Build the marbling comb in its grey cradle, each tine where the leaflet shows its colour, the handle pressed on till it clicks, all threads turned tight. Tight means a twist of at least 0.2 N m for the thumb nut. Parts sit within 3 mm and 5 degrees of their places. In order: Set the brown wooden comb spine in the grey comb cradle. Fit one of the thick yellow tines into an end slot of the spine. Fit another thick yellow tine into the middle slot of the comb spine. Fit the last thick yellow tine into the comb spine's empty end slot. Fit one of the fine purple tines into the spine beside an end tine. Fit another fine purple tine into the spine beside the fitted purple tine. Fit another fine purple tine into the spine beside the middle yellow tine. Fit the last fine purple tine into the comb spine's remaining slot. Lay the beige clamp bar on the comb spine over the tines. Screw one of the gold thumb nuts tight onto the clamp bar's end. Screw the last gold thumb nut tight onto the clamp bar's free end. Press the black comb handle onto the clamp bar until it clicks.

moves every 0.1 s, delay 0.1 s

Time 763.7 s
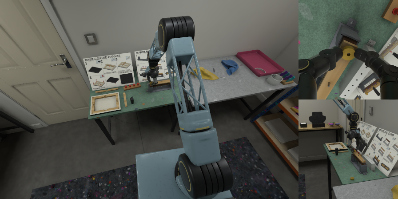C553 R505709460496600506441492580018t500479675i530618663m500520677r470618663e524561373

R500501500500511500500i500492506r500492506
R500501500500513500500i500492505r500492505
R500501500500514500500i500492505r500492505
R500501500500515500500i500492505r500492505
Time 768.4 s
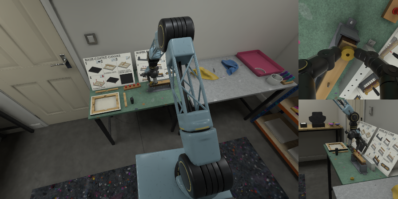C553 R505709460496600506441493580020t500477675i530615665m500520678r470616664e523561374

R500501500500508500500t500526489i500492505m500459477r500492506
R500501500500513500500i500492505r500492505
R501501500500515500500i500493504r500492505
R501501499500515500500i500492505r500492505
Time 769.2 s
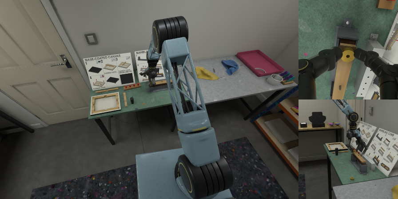C553 R505710460498600507468493594018t500478675i530600674m500519678r470600674e518561372

hold
hold
R503501501500506500500i500497501
R503501501500512500500
R502501500500515500500
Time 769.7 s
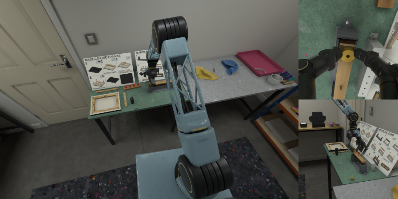C553 R504710460498600507476493597018t500478675i530595676m500519678r470600675e517562372

R502501500500515500500
R502501500500515500500
R501501500500514499500
R501501500500509499500
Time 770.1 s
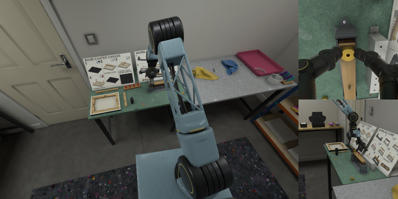C553 R505710460499600507494493600018t500478675i530595676m500519677r470600675e513562371

hold
hold
Rt500519493m500468485
Rt500506498m500488496
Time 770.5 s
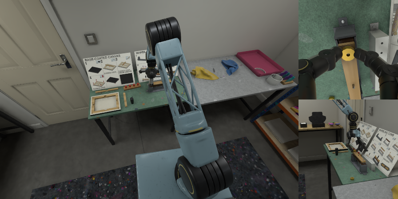C553 R505710460501600507498493600018t500478675i530595676m500519678r470600675e512562371

Rt500499500m500500501
Rm500501500
Rt500499500
Rm500500499
Rt500497500m500502499
Rt500494500i500510495m500505499r500508495
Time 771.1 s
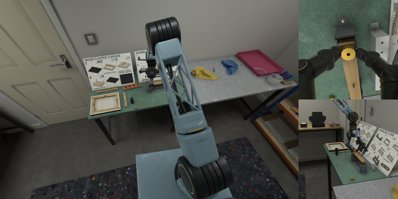C553 R505710460501600507499493600024t500475675i530595676m500523678r470600675e512562371

Rt500493501i500519489m500506500r500514491
Rt500496500i500520488m500504500r500515490
R500500500t500499501i500518488r500515489
R500493500500499500500i500512492r500512491
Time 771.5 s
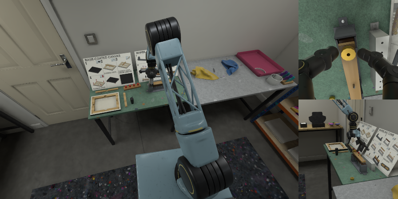C553 R505710460501600507499493600034t500470675i530615664m500528678r470615665e512562371

R501486500500498500500i500509493m500499500r500510492
R508479499500494500500t500504500m500496500
R517477497499489500500t500505500i500502498m500492501
R531482495499483500500t500505500m500491501
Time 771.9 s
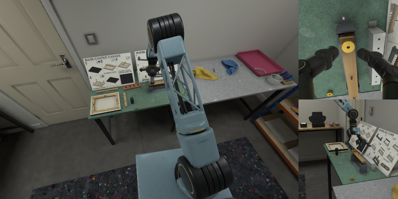C553 R508701459500600507490493599028t500473676i530623659m500524678r470625657e516556368

R544489493499479500500t500505500m500496500
R552496492499476500500t500505500m500496500
R556499492498474500500t500502500
R556501492498473500500t500505498i500501499m500490497r500499501
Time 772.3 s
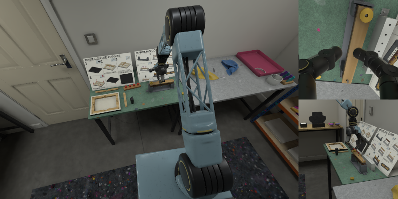C553 R529698456498600506456494590017t500478676i530622660m500518678r470625657e534551368

R557501492498474499500t500501500i500503497m500499500r500500499e543494499
R557501491499474499500t500502500i500504496m500501500e541495497
R555501491499474499500
R556502491499474499500r500503497
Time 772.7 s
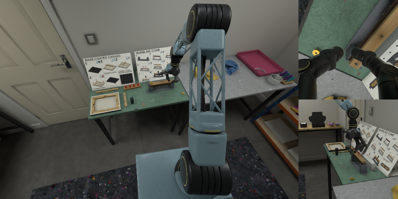C553 R553698452498600503425497566014t500480676i530622660m500517678r470620661e552549367

R554504492499474499500r500503497
R548513493499474499500r500503497
R540524494499474499500
R530536496499474498500r500503497
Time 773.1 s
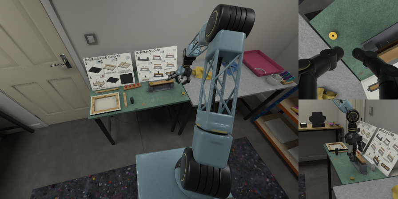C553 R573703449499600501405498533014t500480676i530622660m500517678r470619662e569553367

R521542497500476498500r500506495
R513538498500481499500
R509528498500487499500
R505514499
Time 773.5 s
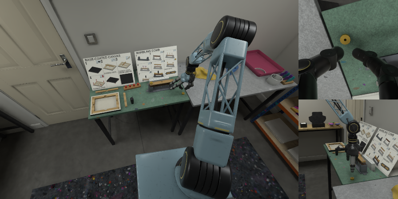C553 R580718448500600500400500504014t500480676i530622660m500517678r470623658e577563372

R501505500501498500500
hold
hold
R500507499
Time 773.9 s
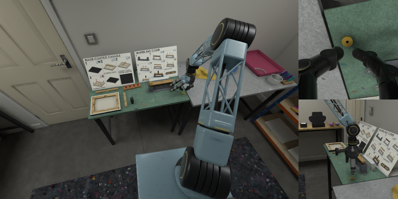C553 R580719448500600501400500502014t500480676i530622660m500517678r470624657e577563372

R500512499
R501517500
R501518501499501500500
R500517499
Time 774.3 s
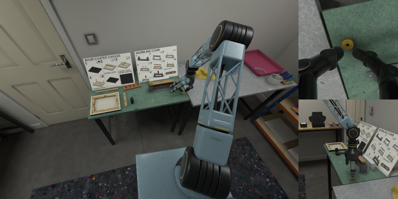C553 R581725448500600500400500503014t500480676i530622660m500517678r470624657e578568375

R500514499500500500500
R500509500
R500506500
R500504500
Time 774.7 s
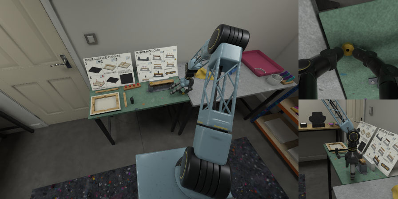C553 R581730448500600500400500503014t500480676i530622660m500517678r470624657e578571376

R500502500
Rt500501500i500503497
Rt500504500
hold
Rt500504500
Rt500505500
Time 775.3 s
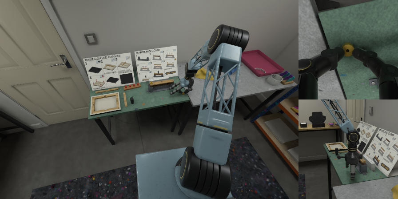C553 R581730448500600500400500503012t500482676i530621661m500518678r470624657e578571376

Rt500505500
Rt500505500
Rt500505500
Rt500505500
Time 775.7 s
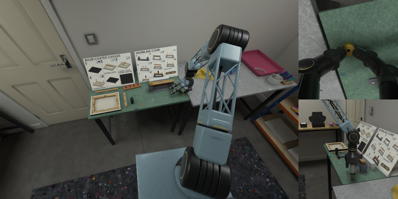C553 R581729448500600500400500503008t500486676i530621661m500518678r470624657e578571376

Rt500503499m500496499
Rt500505497i500501499m500491497r500497503
Rt500505497i500495504m500489496r500492507
Ri500493506m500491497r500491508
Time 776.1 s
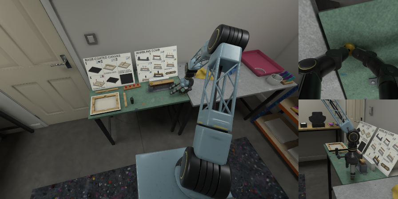C553 R581729448500600500400500503004t500489675i530618663m500516678r470622660e578571376

Ri500492506r500491507
Ri500495504r500491506
Ri500496503r500493505
Ri500497502r500492505
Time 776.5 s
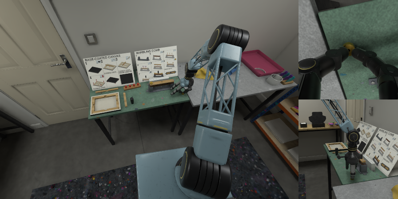C553 R581729448500600500400500503004t500489675i530610669m500516678r470610668e578571376

Rr500492505
R500500500
R500497500i500499501r500495503
R500491500
